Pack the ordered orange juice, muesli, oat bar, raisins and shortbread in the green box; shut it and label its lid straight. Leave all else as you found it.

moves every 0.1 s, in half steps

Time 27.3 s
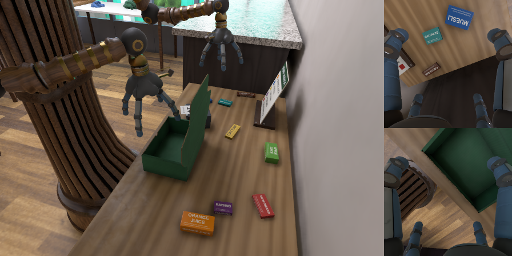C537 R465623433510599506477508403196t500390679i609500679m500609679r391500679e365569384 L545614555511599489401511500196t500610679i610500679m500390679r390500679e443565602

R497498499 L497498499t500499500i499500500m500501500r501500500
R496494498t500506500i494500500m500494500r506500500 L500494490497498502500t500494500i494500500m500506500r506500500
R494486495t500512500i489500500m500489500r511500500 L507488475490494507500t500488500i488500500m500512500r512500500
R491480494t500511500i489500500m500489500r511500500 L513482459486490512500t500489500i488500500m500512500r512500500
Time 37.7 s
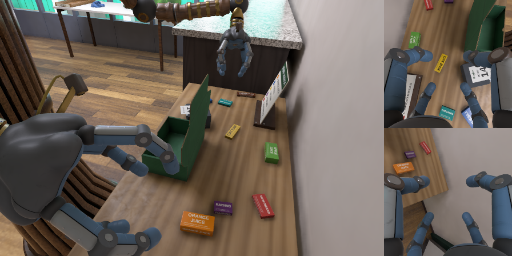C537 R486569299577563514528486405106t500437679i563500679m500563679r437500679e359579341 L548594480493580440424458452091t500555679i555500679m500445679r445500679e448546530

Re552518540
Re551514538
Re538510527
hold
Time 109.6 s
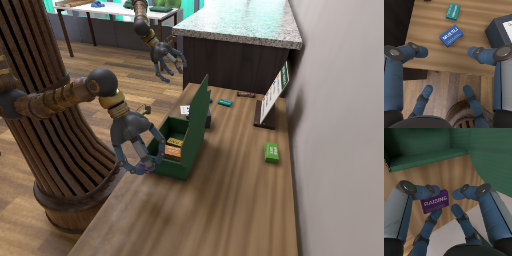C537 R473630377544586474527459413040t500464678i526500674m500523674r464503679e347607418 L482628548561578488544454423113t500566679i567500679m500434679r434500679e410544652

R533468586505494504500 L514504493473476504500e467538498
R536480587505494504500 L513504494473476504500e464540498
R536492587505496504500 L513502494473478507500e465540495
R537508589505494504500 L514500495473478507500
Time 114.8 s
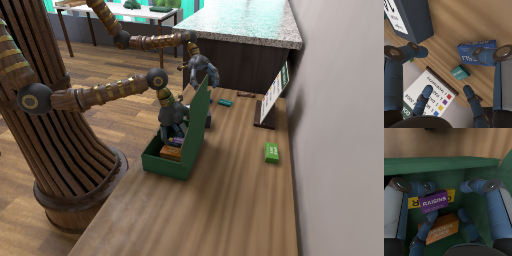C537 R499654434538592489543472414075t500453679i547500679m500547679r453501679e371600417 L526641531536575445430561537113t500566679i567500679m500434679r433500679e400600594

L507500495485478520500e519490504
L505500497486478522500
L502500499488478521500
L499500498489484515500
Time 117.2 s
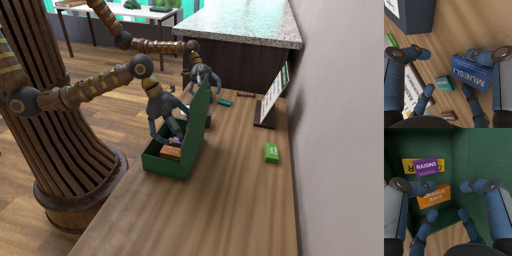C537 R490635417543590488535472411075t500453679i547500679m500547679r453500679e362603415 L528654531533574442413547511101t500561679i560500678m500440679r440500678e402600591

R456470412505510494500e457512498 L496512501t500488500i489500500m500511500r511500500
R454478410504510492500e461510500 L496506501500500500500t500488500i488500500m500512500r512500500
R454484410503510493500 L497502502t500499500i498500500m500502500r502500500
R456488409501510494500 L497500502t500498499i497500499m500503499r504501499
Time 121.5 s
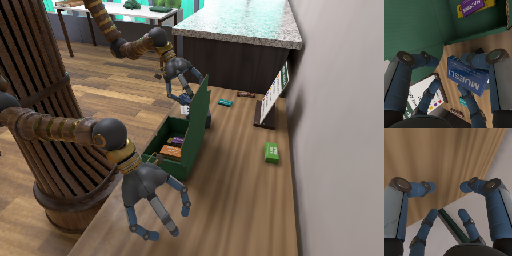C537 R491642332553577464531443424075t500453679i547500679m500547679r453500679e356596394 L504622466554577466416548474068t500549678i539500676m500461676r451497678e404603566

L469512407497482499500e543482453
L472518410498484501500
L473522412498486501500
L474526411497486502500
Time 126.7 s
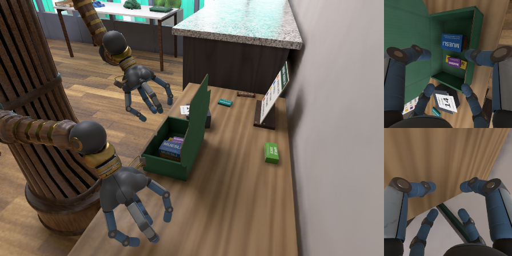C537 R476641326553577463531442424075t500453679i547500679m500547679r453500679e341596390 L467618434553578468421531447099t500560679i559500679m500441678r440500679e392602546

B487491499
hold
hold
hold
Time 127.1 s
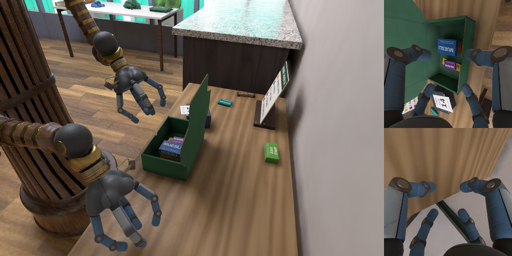C537 R473642325552577463531443424075t500453679i547500679m500547679r453500679e338596388 L464619432553578468421531447099t500560679i559500679m500441678r440500679e388602544

hold
hold
hold
hold
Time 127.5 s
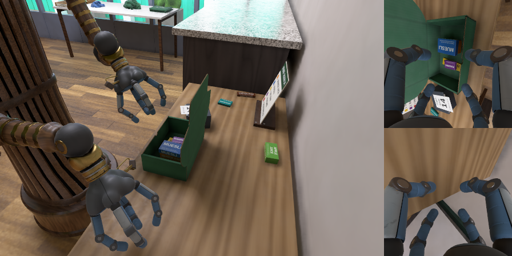C537 R472641324553577463530443424075t500453679i547500679m500547679r453500679e338596389 L463618432553578468421531447099t500560679i559500679m500441678r440500679e388602544

hold
hold
R506486515507498500500t500501500i498500500m500498500r502500500 L521494517495502506500t500499500i498500500m500501500r502500500
R511470526518494497500t500507500i493500500m500492500r508500500 L543486534489506512500t500493500i493500500m500507500r508500500
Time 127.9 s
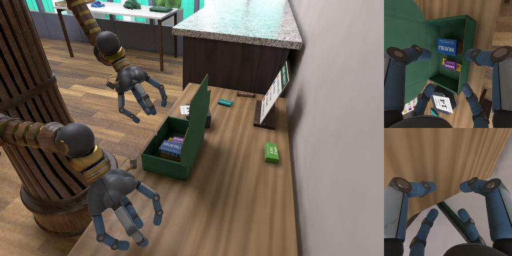C537 R473641326553578465531444423074t500453679i547500679m500547679r453500679e338596388 L466618433551579466421529447099t500559679i559500679m500441678r440500679e389602545

R517460535525490495500t500512500i488500500m500488500r512500500 L560478551485508517500t500488500i488500500m500511500r512500500
R521454541529486492500t500512500i488500500m500487500r513500500 L572474562482510520500t500488500i488500500m500511500r512500500
R525452543531486493500t500512500i487500500m500487500r513500500 L577472568482512520500t500488500i488500500m500511500r512500500
R528452544534486496500t500511500i488500500m500488500r512500500 L575472572482512520500t500488500i488500500m500511500r513500500e549476542
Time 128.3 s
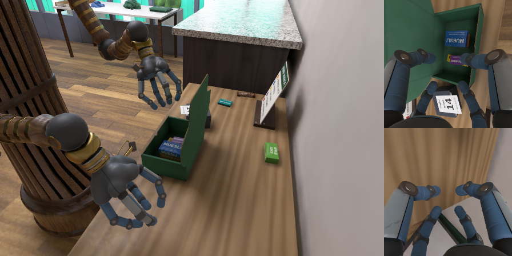C537 R478632335559580487536460416047t500467679i534500679m500533679r467500679e341592383 L480613445537580453414511451073t500546679i546500679m500453679r453500679e394600552

R528454544536488499500t500503499i494500498m500494498r506500498 L572474572482512520500t500488500i488500500m500511500r513500500
R527456542534490503500t500501500i498500499m500497499r503500499 L571474575482510523500t500488500i488500500m500511500r513500500
R525456543535490508500t500501500i498500499m500498499r502500499 L570476573482508523500t500488500i487500500m500512500r513500500
R525458543534492510500t500506499i493500498m500493498r507500498 L573480571484506523500t500495500i489500500m500512500r506500500
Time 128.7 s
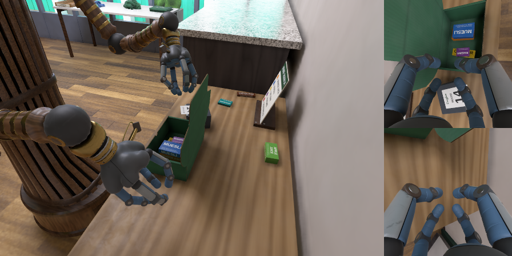C537 R485623345557581512543484411035t500472679i527500678m500527678r474500678e349584377 L496608460520577440410490457045t500530679i532500679m500466679r469500680e404594560

R527460542534492513500t500501500i500500501m500499501r501500501e561440465 L579488562485504525500t500495500i494500499m500505500r507500499
R526462541533492516500t500501500i499500500m500499500r501500500 L585494553485502527500t500497500i496500499m500505500
R523464537530492516500t500504498i495500498m500495498r505500498 L586502536489500527500t500497499i496500498m500503498r505500498
R522466538530494516500t500501500i499500500m500499500r501500500 L584508519493498522500t500499500i499500500m500501500r501500500
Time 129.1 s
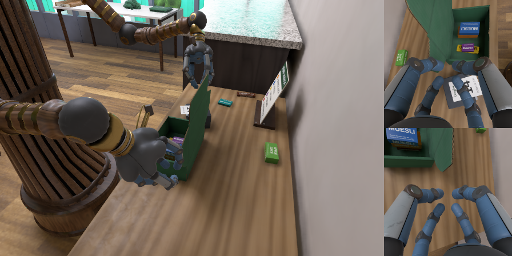C537 R490615355546581535548510413028t500475678i524500678m500523678r477500678e362572371 L515607471503573432414467461032t500525679i525500678m500473679r475500678e421582563

R519468538530494516500t500503499i495500498m500494498r506500498 L568506514496498512500t500498499i498500499m500502499r502500499
R519468538529492514500t500506498i491500496m500491496r509500496 L547502511499498506500t500495498i494500497m500507497r507500497
R514474531521494510500t500499501i503500502m500504502r496500502 L523500506t500500501i501500501m500500501r500500501
R509480523516496506500m500507503 Lt500500501i499500500m500501500r501500500
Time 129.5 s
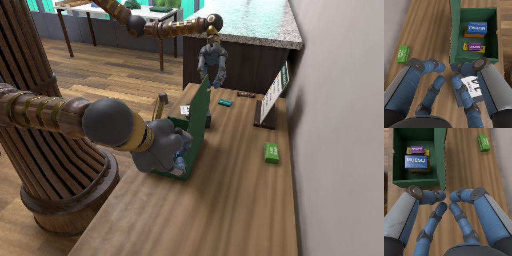C537 R495609363536576554550533420017t500480677i517500675m500516675r484500675e374561370 L527608473498571430417460462025t500522677i521500677m500478677r479500677e430572560

R502488513 L497500502t500503501i504500502m500498502r496500502
Li502500501
Lt500501500
hold
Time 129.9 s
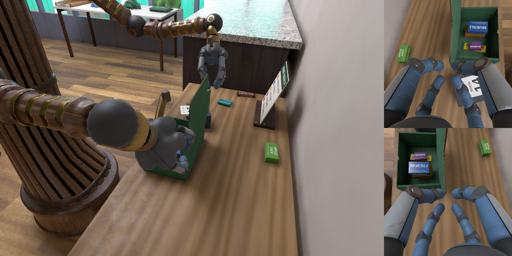C537 R495608364534574557550537422029t500476679i525500679m500525679r476500679e376559370 L526608473499572430417461461030t500525679i524500679m500475679r476500679e430572560

hold
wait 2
R496498501 L496498501
hold
hold
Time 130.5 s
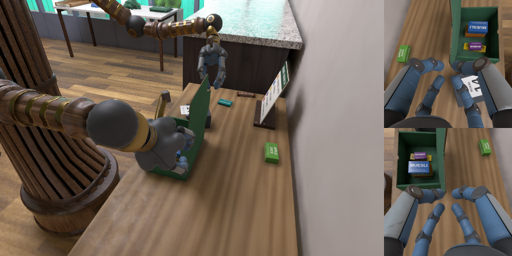C537 R495608364534575557550537422029t500476679i525500679m500525679r476500679e376559370 L526608473499572430417461461030t500525679i524500679m500475679r476500679e430572560

hold
R500510514 L495512489
R503524525 L492524479e506494488
R506532530 L489532474
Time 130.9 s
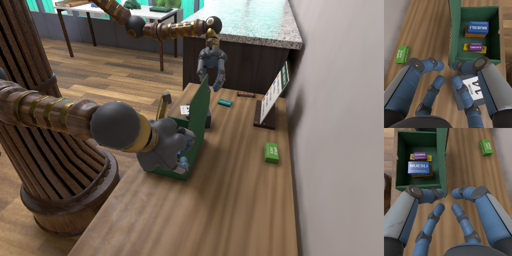C537 R496611367534575557550537422030t500476679i525500679m500525679r476500679e376561372 L525611470499572430417461461030t500525679i524500679m500475679r476500679e430572559

R506532530t500502500i497500500m500497500r503500500 L490530475t500497500i498500500m500503500r502500500
R503530529t500505500i495500500m500495500r506500500 L489530474t500495500i495500500m500505500r505500500
R504524527i495500500m500495500 L491524477m500505500
R502516520t500505500i494500500m500495500r506500500 L491518484t500495500i495500500m500505500r505500500
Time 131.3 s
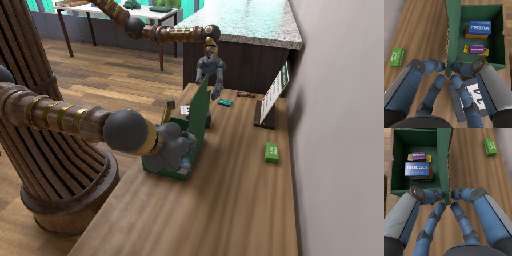C537 R497617372534575557550537422023t500479679i522500679m500522679r479500679e377564375 L524617465499572430417461461023t500521679i522500679m500478679r478500679e429574556

R500512514t500505500i494500500m500495500r506500500 L493510490t500495500i495500500m500505500r505500500
R498506508t500505500i494500500m500494500r506500500 L495504493t500495500i495500500m500505500r505500500
R499502506t500505500i494500499m500494499r507500499 L496502498t500495500i495500500m500506500r505500500
Rt500505500i494500499m500494499r507500499 Lt500495500i494500500m500506500r506500500
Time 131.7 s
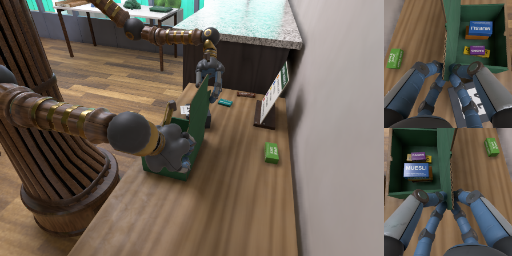C537 R498620374534575557550537422011t500485679i515500680m500515679r486500680e377565376 L523620462499572430417461461011t500515679i516500679m500484679r484500679e428574554

R496498505500502500500t500501500i498500499m500499499r502500499 Lt500501500i494500500m500501500r506500500
R490498507502512503500t500504497i492499495m500492496r508500495 L490500502499490503500t500498499i497500498m500503498r502500498
R484498509503522505500t500508494i485499491m499485491r515500490 L481500504499478506500t500494496i491500494m500510494r508500494
R478498513503528505500t500511493i482499489m499481489r519500489e457544505 L475500505497472507500t500489494i486501491m499517491r513500491
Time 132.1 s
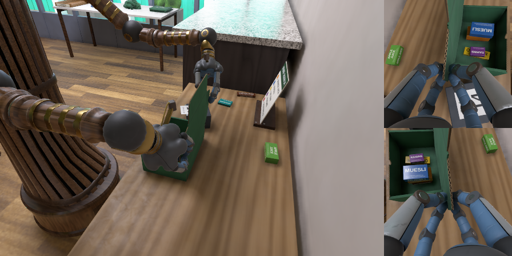C537 R497620375538575555542539418007t500487678i513500678m501514679r488500679e373570377 L522620462503572430421459454008t500514679i513500679m501486679r487500678e424578556

R476496514506532505500r517501490 L473498504496468508500t500487493i482501489m499519489r516500490
R476496514506534505500 L472498502496468508500i483501490
R478498518506534505500m498483490 L473498499494468509500i484501490m498518489r514500492
R480500521506532505500r515500491 L473500497494468509500m497518489
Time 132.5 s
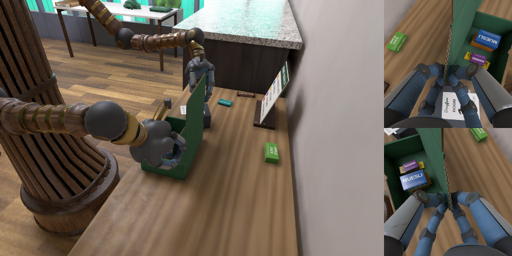C537 R492620377547575547518544412006t500488678i512500678m502513678r489500678e361582381 L517620463516570431437453438005t500512678i512499678m502487679r489500677e413589557

R483500524508532504500 L474500494493468507500
R484500526508532504500 L474500491492468506500
R484500526508532504500 L473500489492468506500
R487500526508532504500 L472502488491470504500
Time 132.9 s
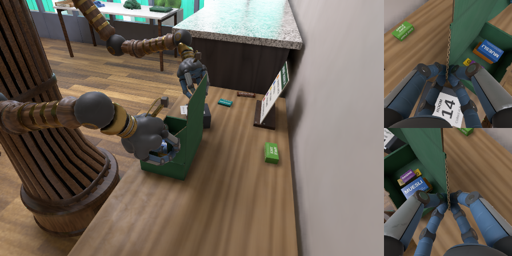C537 R488620381555574537494549413005t500488678i512501678m501513678r489500678e353591389 L512620462529568433457447427005t500512678i512499678m501488678r489500677e400597556

R488500528508532504500 L474502487491470504500
R489500530508532504500m497483490 L477502484489470505500e457522491
R491502528509532503500 L479504483488470504500e457520491
R493502529509532503500 L479504483490472502500e458518488
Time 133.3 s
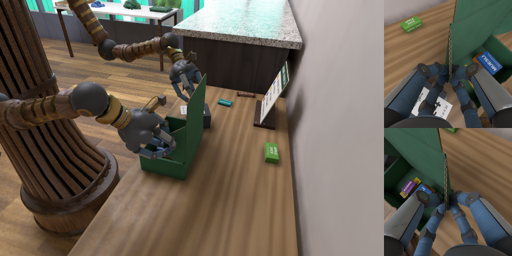C537 R486620385561574527471553421005t500488678i512501678m501512678r489500678e348597398 L508621459543564436477440424004t500512679i512500678m501488678r489501677e389603553

R495504528509532503500 L477504482490472502500e461514486
R496504529511532502500 L481504479488472504500t500488492i484502490m496516490r513498492
R496504529510532500500 L481504479487472502500
R498506528510532500500i485498491m496484490r516502490 L482506478487472502500
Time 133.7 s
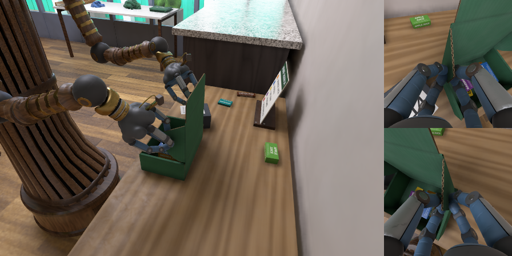C537 R485621389565573518453558433005t500487678i512501678m501512678r489499678e344602407 L505621457553561441493434425005t500513679i512500678m502488678r489501678e380606550

R498506528512530499500 L482508478487474499500
R494512526509524496500 L480514482486480490500
R487518524505516494500 L476520487485488481500i484503490m494516491
R482524520502506492500 L472526495486498476500
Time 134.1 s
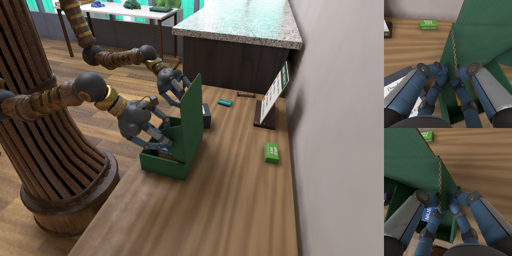C537 R484622393570571508442563449006t500487678i513501678m503512678r489500678e338606416 L501622454566553447503427432006t500514679i513500678m503488678r489502678e369609549

R479528515499498488500t501511494i484497491m493484490 L471532501487504470500t501486492m493515492r513496493
R478532510496494488500 L472536502489508466500
R481532508494490487500 L476536504493510466500t501486492i483504490m492515491
R485530503492488489500 L483532504498508470500
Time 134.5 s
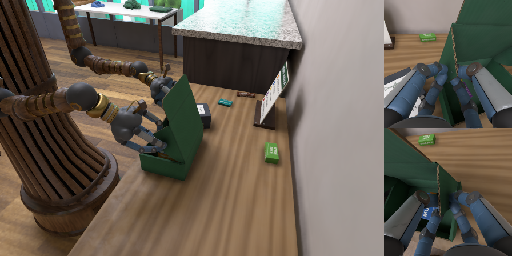C537 R479627395577563506449567446005t500488678i513501678m503512678r489500679e329609425 L496628455576530442482424438006t500514679i513500678m503488678r489502678e353611550

R488526501490486492500t501510494i483496490m492484490r516503490 L488526504500506476500
R495518503493490497500 L494518502500506486500t501486491i483505490m491515491r513495492
hold
Rt501510494i483495490m491484490 Lt501486491
